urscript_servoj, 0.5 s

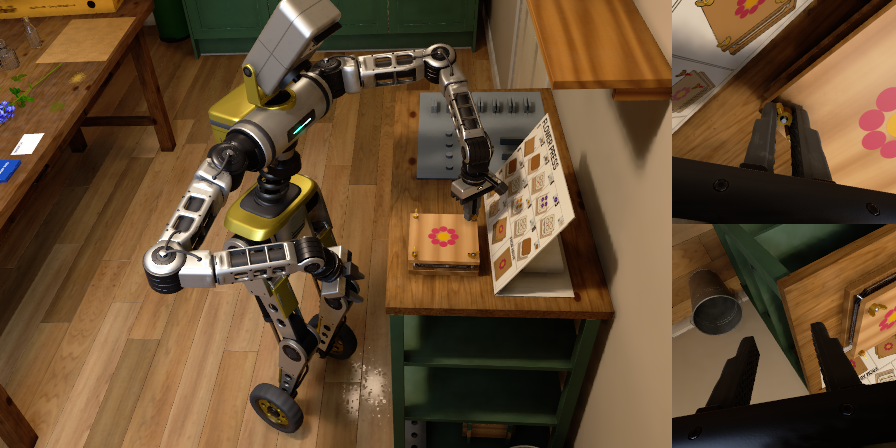R joints 63 78 -73 123 -86 55 18, 387 -217 129, 22 49 -84, -42 83 38, 46. L joints 96 37 -115 88 96 -69 21, 489 200 72, 0 0 -100, -46 -89 0, 13. Torso joints 462. Base. Camera 970 -1070 1253, -44 60 -67, 84 53 -8
servoj([1.1005, 1.3527, -1.2779, 2.1479, -1.5070, 0.9589, 0.3212]) # right
rq_move(149) # right
servoj([1.6736, 0.6520, -2.0060, 1.5364, 1.6702, -1.2059, 0.3747]) # left
rq_move(224) # left
set_torso([0.462])
set_base([0.000, 0.000, 0.0000])

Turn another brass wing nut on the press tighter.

servoj([1.0963, 1.3509, -1.2810, 2.1453, -1.5108, 0.9541, 0.3194]) # right
servoj([1.6817, 0.6456, -2.0247, 1.5340, 1.6789, -1.1919, 0.4170]) # left
rq_move(254) # left
set_torso([0.464])
